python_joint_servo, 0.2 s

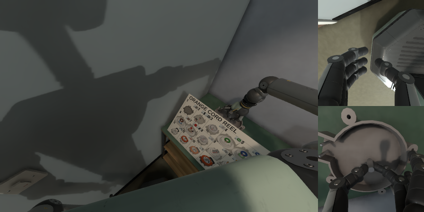R joints 39 82 -59 85 -65 -3 74, 424 -589 875, 9 2 -100, 96 27 9, 8, tips 0 -14 145, 23 78 145, 0 12 147, -23 78 145. L joints 19 25 -128 49 -1 -18 -146, 121 283 435, 1 -1 -100, 1 -100 1, 13, tips 0 17 145, 23 -15 147, 0 -15 147, -23 -15 147. Torso joints 818. Base. Head -14 52. Camera 126 -20 1538, 60 -15 -79, -24 -97 0
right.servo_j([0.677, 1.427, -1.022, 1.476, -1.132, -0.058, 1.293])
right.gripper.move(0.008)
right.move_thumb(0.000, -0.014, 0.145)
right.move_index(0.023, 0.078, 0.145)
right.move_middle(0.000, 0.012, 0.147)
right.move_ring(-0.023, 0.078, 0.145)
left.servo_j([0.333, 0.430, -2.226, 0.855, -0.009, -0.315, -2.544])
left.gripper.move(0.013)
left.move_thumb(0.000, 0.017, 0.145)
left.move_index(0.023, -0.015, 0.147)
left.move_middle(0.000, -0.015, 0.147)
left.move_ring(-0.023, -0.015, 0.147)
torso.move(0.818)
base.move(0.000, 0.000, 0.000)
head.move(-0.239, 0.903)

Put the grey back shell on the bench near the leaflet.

right.servo_j([0.624, 1.510, -1.047, 1.536, -1.062, 0.000, 1.144])
right.gripper.move(0.000)
right.move_thumb(0.000, 0.002, 0.137)
right.move_index(0.023, 0.077, 0.145)
right.move_middle(0.000, -0.014, 0.133)
right.move_ring(-0.023, 0.077, 0.145)
left.servo_j([0.333, 0.430, -2.226, 0.854, -0.009, -0.315, -2.543])
left.gripper.move(0.014)
